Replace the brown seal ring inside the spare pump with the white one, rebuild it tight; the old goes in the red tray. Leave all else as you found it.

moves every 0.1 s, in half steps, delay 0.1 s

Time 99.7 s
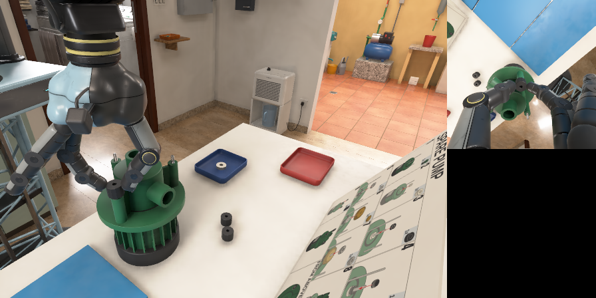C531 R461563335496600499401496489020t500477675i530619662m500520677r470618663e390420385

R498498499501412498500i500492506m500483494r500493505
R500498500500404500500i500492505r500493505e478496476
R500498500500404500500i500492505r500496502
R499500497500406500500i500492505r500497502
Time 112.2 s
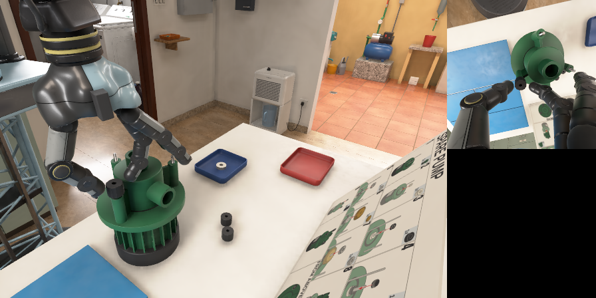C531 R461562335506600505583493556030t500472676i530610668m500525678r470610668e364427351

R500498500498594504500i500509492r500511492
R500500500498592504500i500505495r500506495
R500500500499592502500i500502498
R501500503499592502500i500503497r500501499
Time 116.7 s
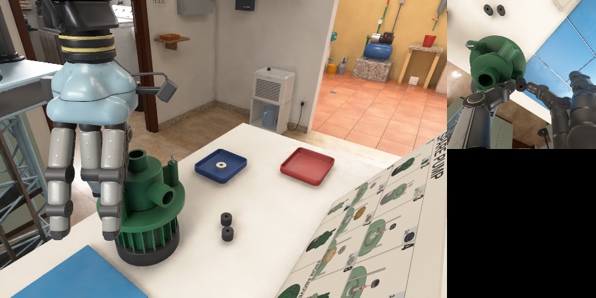C531 R461563335501600495510495401019t500477675i530601674m500519678r470600674e380419375

R500500500503408499500i500499500r500496501e473506468
R500498500503408499500
R499498497500408500500i500498500r500497501
R500498500500406500500i500497501e474510461
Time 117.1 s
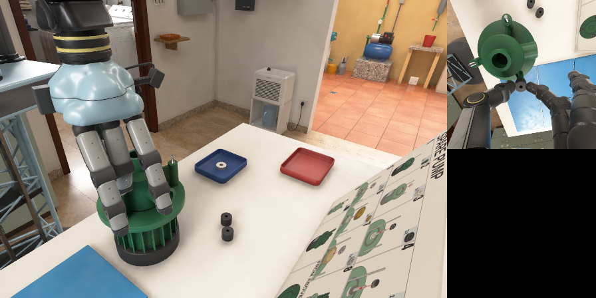C531 R461563335503600497570496429019t500477675i530599675m500519678r470596676e375420369

R500498500500406500500i500496502
R499500497501408498500
R500498500501408498500
R501498498502408496500
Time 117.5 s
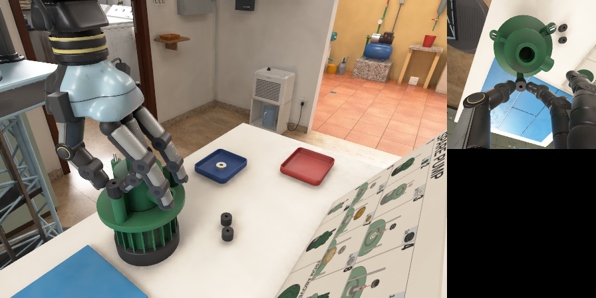C531 R461563335505600499599495489019t500477675i530595676m500519678r470594676e370422362

R499500497503406495500e464526444
R501498498502404496500
R501500498503404499500
R501500498503404499500e477540436
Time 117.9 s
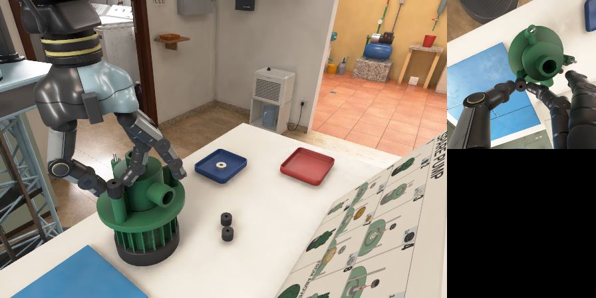C531 R461562335506600504583493555019t500477675i530595677m500519678r470594676e364427351

R501500498503402499500
R503500499501402498500
R502500501500402500500e488546446
R502498501500402500500
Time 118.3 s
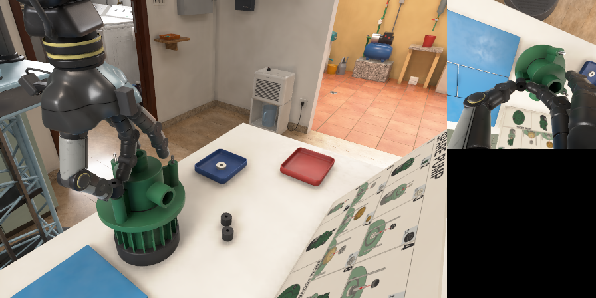C531 R461563335502600508527492596019t500477675i530595677m500519678r470594676e359435339

R503500499500404500500
R502500501500434500500
hold
hold
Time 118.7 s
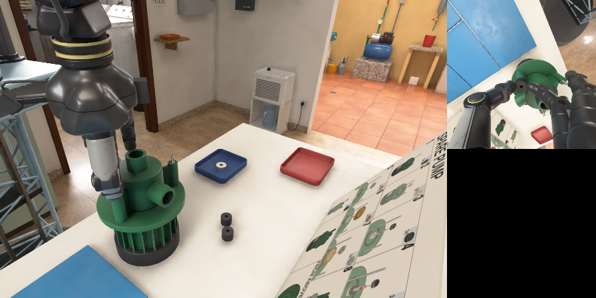C531 R461563335497600507465492593019t500478675i530595677m500520678r470594676e358444330

hold
Rt500507498m500488496
Rt500501500m500498500
Rt500499500m500501500
R500498500500508500500
